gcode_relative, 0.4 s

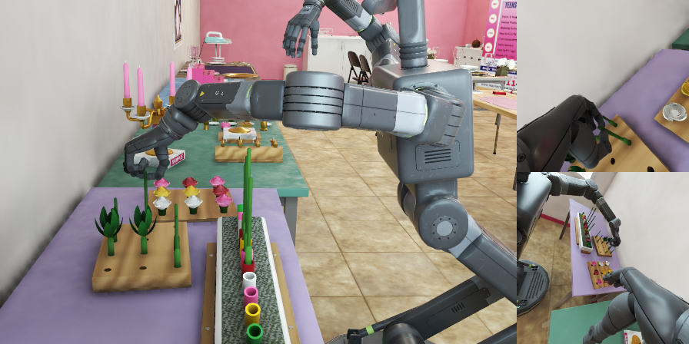R 291 -330 396, 0 0 -100, 50 86 0, 96, tips 15 -12 123, 21 106 124, 4 106 125, -13 107 122, -28 104 102. L 662 187 144, 10 0 -100, -99 7 -10, 0, tips 17 -34 106, 19 -54 108, 6 -43 74, -10 -40 66, -21 -39 59. Base. Camera 385 1259 501, 2 -96 -29, -100 -3 3

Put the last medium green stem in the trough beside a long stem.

T2 G91 G1 X-0.5 Y2.0 Z37.0
T2 M100 (thumb) -0.1 -1.5 -1.1
T2 M100 (index) -0.1 1.1 -1.1
T2 M100 (middle) 0.3 0.1 -5.3
T2 M100 (ring) 0.1 0.1 -4.4
T2 M100 (little) 1.0 0.0 -3.3
